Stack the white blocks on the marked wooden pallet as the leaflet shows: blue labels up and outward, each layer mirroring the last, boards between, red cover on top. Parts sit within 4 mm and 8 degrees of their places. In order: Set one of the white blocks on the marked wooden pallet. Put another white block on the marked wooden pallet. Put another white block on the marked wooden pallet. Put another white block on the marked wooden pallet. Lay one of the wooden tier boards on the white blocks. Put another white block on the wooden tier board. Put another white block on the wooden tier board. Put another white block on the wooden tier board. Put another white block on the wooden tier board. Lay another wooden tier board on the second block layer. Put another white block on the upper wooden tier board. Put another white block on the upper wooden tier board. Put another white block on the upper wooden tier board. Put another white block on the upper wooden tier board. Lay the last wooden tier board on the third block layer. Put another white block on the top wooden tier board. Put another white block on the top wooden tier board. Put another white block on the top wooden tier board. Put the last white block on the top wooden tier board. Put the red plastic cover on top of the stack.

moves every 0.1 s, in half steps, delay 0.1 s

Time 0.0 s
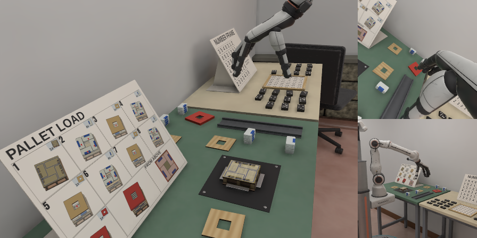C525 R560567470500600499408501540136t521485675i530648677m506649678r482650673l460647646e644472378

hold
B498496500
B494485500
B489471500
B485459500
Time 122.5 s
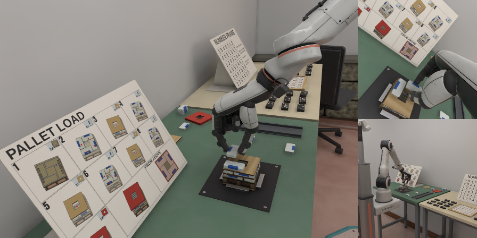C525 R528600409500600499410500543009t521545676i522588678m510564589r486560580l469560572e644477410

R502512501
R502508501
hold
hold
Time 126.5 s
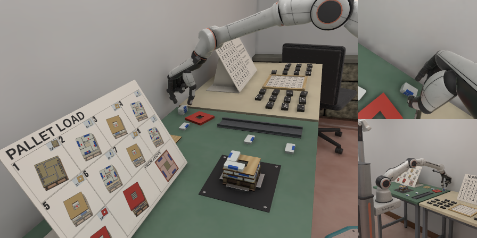C525 R491608526500600500410500543028t521532676i522601678m509561605r486557593l470555585e607522459

hold
R501498496
hold
R501498498
hold
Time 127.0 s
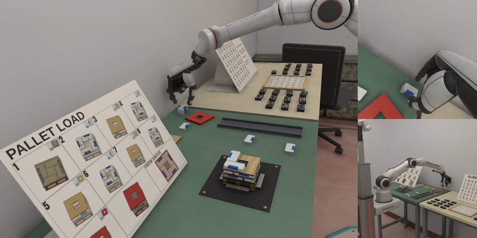C525 R491608525500600500410500543028t521532676i522601678m509561605r486557593l470555585e607521459

hold
R501510498t500503500i499498500
R503520499500498500500t500505500i499496500
R503522499500496500500i500496500
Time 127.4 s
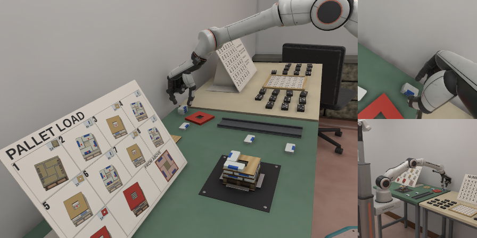C525 R491612525500600500409500542024t521535676i521599678m509561605r486557593l470555585e606523459

R503514499t500504500i500495500
R503510499t500504500i500495500
R503508499
Rt500504500i500495500
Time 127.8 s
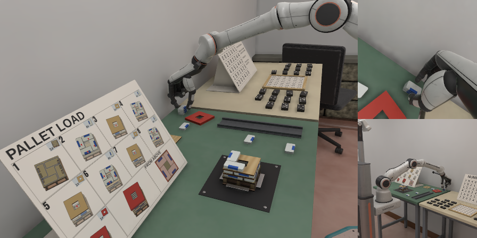C525 R491614525500600500409500541017t521539676i521595678m509561605r486557593l470555585e606523460

Rt500504500i500495500
Ri500495500
R501494498t500504500i500495500
R501486498t500504500i500495500
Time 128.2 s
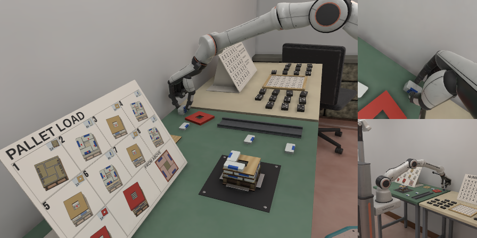C525 R491614525500600500409500541011t521543677i522590678m509561605r486557593l470555585e606523460

R501474496t500504500i501494500
R507464486500494500500t500501499i500497499
R515462469500488500500t500505498i501494498m500500497r500500498l500501498
R524462445500480500500t501510497i501491497m500499495r500500496l501500496
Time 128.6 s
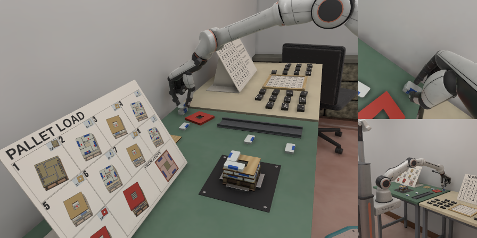C525 R493607521500600500406500535009t521544676i522587678m509562604r486557592l470556584e608518458

R529468423500472500500l501501496
R533472410498468499500t501511498m500500495r500500496l501501496
R537478405499464497500i501491498m500500495r500500496l501501496
R540482404499462497500r499500496
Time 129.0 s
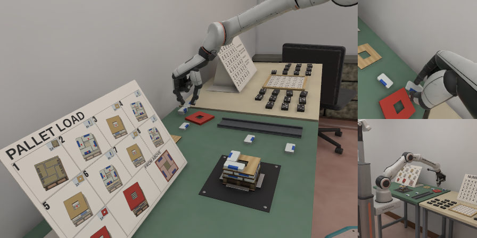C525 R499602504499600501401499514008t522545677i522587678m509562598r486557588l470557579e616503450

R541484400496462499500m500500496r499501496l500501497
R541486396496462499500t501509497i502490497m500500496r500501496l500501497
R542488392497460497500
R543488388497458497500m500500496r500501496l500501497
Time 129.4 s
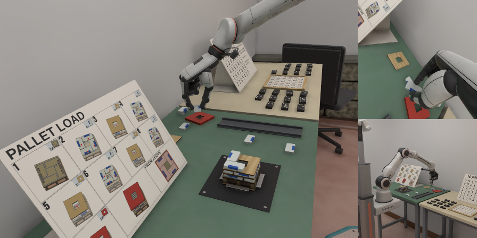C525 R508599481499600502401499485008t522545676i522586678m509561594r486558583l470558575e623493442

R544490386497456497500
R546492385497456497500i501492497m500501497r499502498l500501498
R545492382495456496500
R546492380494454498500t501510498m500502498r499502499l500501499
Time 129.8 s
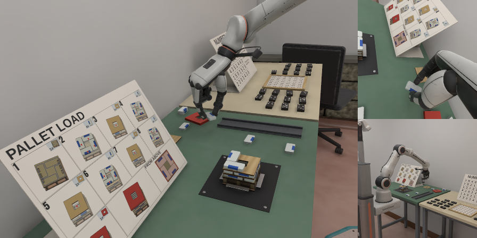C525 R518597456499600502411500454008t522545676i522587678m510562590r486560580l469559573e629486435

R546494380496454499500
R547498379497454497500
R546500380497456497500
R546502387497458497500
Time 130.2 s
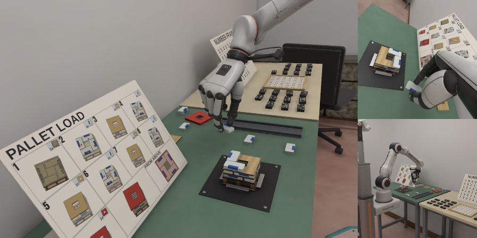C525 R530596427499600501435500424009t522545676i522587678m510564589r485560580l469560572e634482427

R543502394497460497500
R535506411497466497500
R527508429497472497500
R520508454496482499500
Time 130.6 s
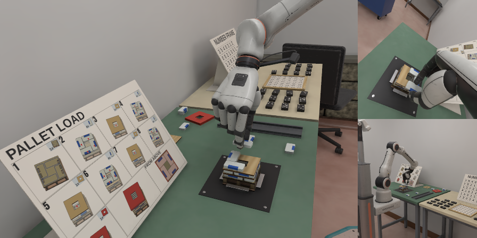C525 R537598409499600501455501411009t522545676i522587678m510564589r485560580l469560572e635481422

R513506475496490499500
R506502489
hold
hold
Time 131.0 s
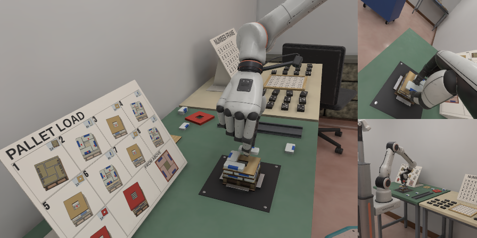C525 R538599407500600500457500410009t522545676i522587678m510564589r485560580l469560572e634481421

R504498501
R504500501
R506504500500502500500
R508510501
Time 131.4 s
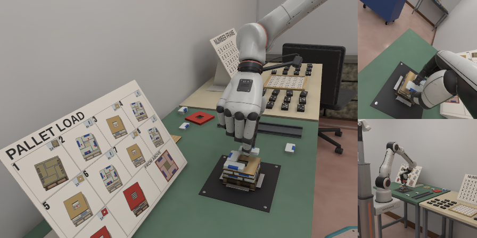C525 R538599407500600500457500410009t522545676i522587678m510564589r485560580l469560572e634481421

R508514501500502500500
R504516501
R502512501
R502508501
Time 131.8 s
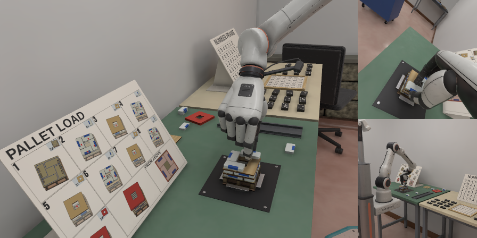C525 R539603407500600500456500410009t522545676i522587678m510564589r485560580l469560572e633482422

hold
hold
hold
Rt502510497r500501499
hold
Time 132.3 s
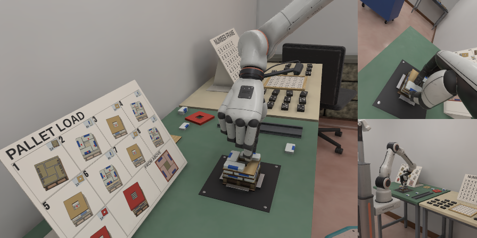C525 R539603407500600500456500410009t522545676i522587678m510564589r485561579l469560572e633482422

R504498501
hold
R503498503
hold
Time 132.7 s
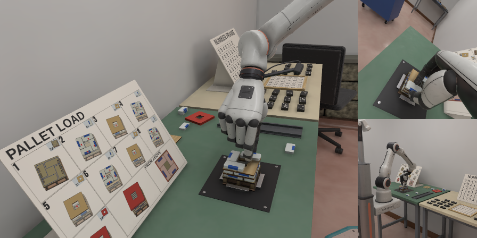C525 R539603407500600500456500410009t522545676i522587678m510564589r486561579l469560572e633482422

hold
R503498499502498501500
R501498498502496501500
hold
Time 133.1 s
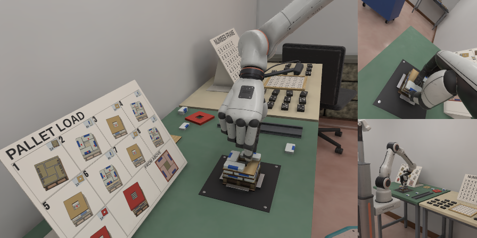C525 R539603407500600501457501410009t522545676i522587678m510564589r486561579l469560572e633482422

hold
hold
Rt500505499i500495499
Rt499500500i500499500
Rt500499500i500501500
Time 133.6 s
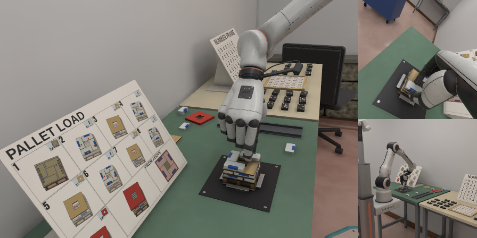C525 R539603407500600501458501409010t522545676i522588678m510564589r486561579l469560572e633482422

R502496501t500498500i500502500
R502486501t501498500i500502500
R502476501t501497500i500503500
R501466504t500492500i500508500m500499506r500498505l501497503
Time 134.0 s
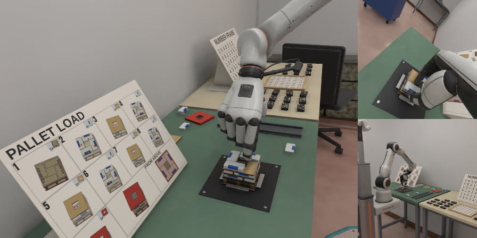C525 R539601407500600501458501409014t523542676i522590678m510564589r486561579l469560572e634481421

R497462516500506500500t499492500i499509500l500498504
R486466546500516500500m499498511r500497510l501497508
R476474576500526500500m499499510l501499505
R466484603498536499500m500498506r500500505
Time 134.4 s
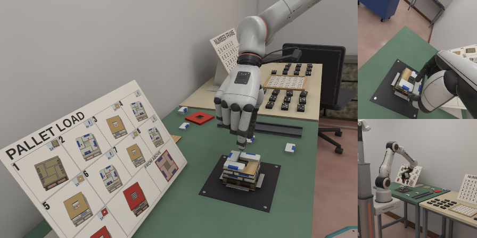C525 R534593419500600500445500417025t522534676i521600678m509561601r486558589l469556580e636480423

R459494619499544502500m500500503r500500503l501500502
R456502627501548503500t500499500m500501503r500500503l500500502
R457506629502548501500m500501503l500500502
R457508629502546501500r500499502l500500503
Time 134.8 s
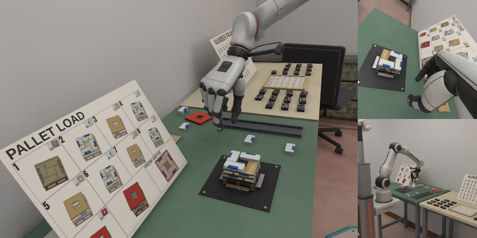C525 R524594446501600499419500441026t522533676i521600678m509561604r486558592l469556582e632484431

R456510627503546503500
R456512627503546503500
R457514625503546503500l501499501
R457516623503546503500
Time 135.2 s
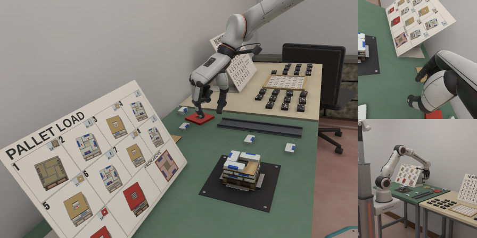C525 R514597470501600498405500468026t522533676i521600678m509561605r486557593l469556584e626490440

R459516619506544502500
R460516615506542502500
R459518613505542504500
R459520611503542503500
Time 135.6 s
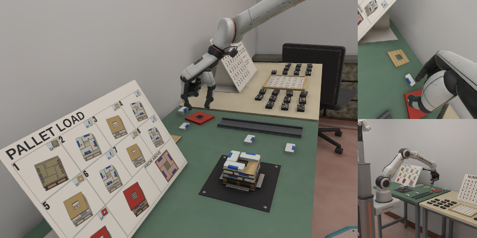C525 R505601496501600499400501501026t522533676i521600678m509561605r486557593l470555585e619500449

R461520605503540503500
R463520599505536504500
R467520590505534504500
R471520577506528502500
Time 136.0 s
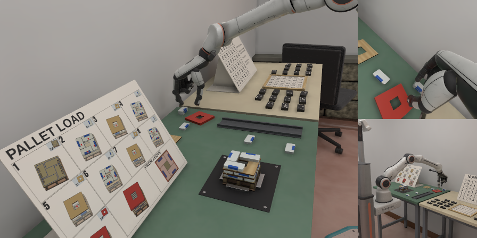C525 R497606518501600498404501529026t522533676i521600678m509561605r486557593l470555585e611513457

R477518560506522502500
R484512539504516501500
R491508520504510501500
R495504509
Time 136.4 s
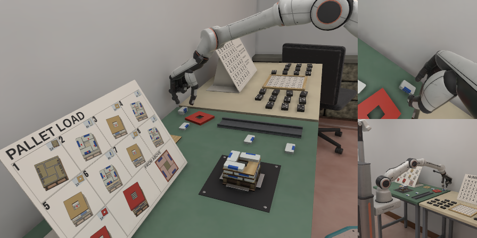C525 R493610528501600499409501541026t522533676i521600678m509561605r486557593l470555585e607523461

hold
hold
hold
hold
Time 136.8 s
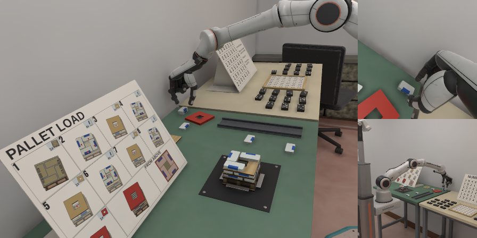C525 R492610528500600500409500541026t522533676i521600678m509561605r486557593l470555585e607523461

hold
R501498498
R499498496
hold
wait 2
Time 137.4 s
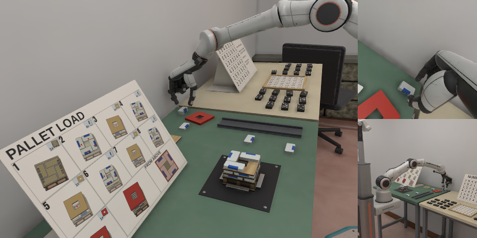C525 R492610528500600500409500541026t522533676i521600678m509561605r486557593l470555585e607523460

R502510501499502502500t500504500i500494500
R504522501499504502500
R504524499t500504500i500494500
R503516499500502500500t500504500i500494500
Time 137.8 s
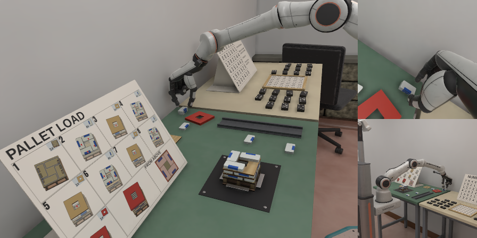C525 R492613528500600500410500543020t522537676i522595678m509562605r486557593l470555585e607524461

R503510499i500494500
R501506498t499503500i500494500
R501502498t499504500i500494500
Ri501494500
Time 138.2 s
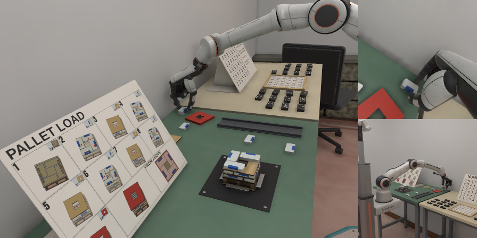C525 R492616528500600500410500543013t521540676i522589678m509562605r486557593l470555585e606525461

Rt500504500i501494500
R503496499t500501500i500496499
R503484499t501506499i501494498m500500498r500501498l500501498
R503472497t501510497i501491496m500499495r500500496l501500496
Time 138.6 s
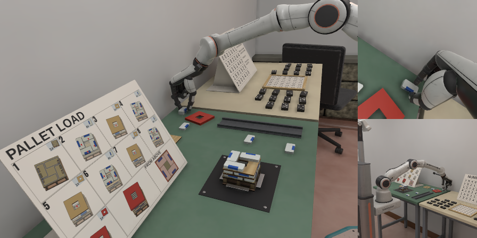C525 R492616528500600500410500543011t521541677i522585679m509562605r486557593l470555585e607524461

R505460480t501511497r500500496l501501496
R508458458t501512497i501490497m500500495r500500496l501501496
R514458429m500500495r500500496l501501496
R521462404r500501496
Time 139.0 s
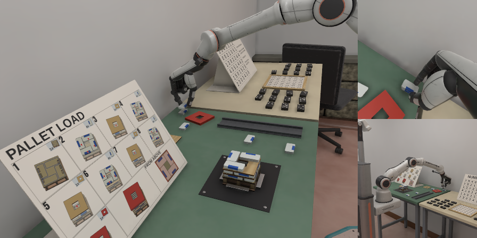C525 R494607519499600500410499543009t521542676i522584678m509562598r486557588l470557579e610513455

R527466387m500500496r500501496l500501497
R529470379m500500496r500501496l500501497
R533474376
R535478375m500500496r499501496l500501497
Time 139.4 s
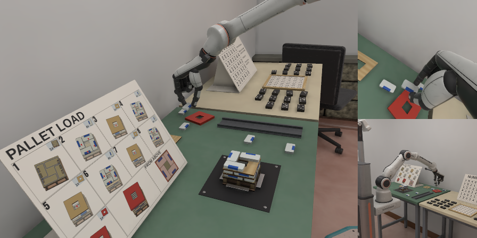C525 R499601498498600501410498544009t521542677i522584678m510562594r486558584l470558575e619495441

R538482373499498497500
R540484374m500501497r499502498l500501498
R541484377497498497500
R541486381t502512497m499502498r500502499
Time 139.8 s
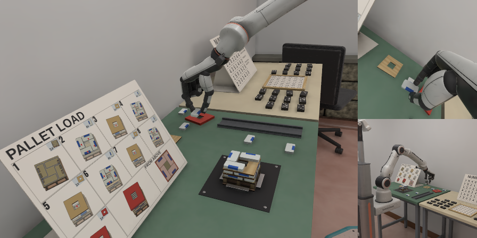C525 R508597471498600501410498543010t521542677i522584678m510562590r486559580l469559573e630484428

R543488382
R545490384
R547492383
R549494384
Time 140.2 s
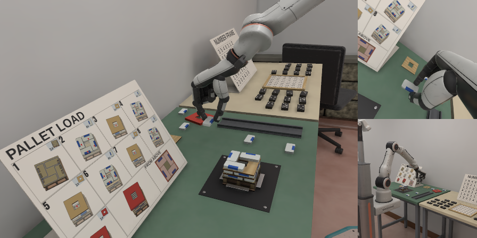C525 R519594442498600501410498543010t521542676i522584678m509564589r486560580l469559573e641478418

R549494384497498497500
R551496384
R553498385
R553502391
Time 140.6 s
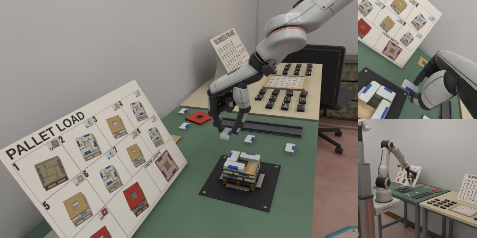C525 R530593417498600501409498542010t521542676i522584678m509564589r486560580l469559573e652475412

R545504408
R536506428
R523506453
R514508471
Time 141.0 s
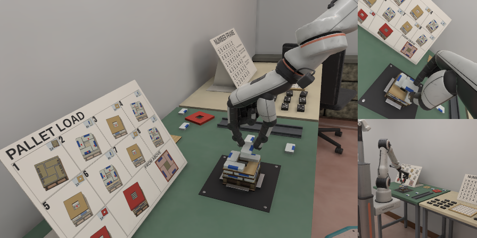C525 R538594402499600501409498542010t521542676i522584678m509564589r486560580l469559573e656474410

R506504487
hold
hold
hold
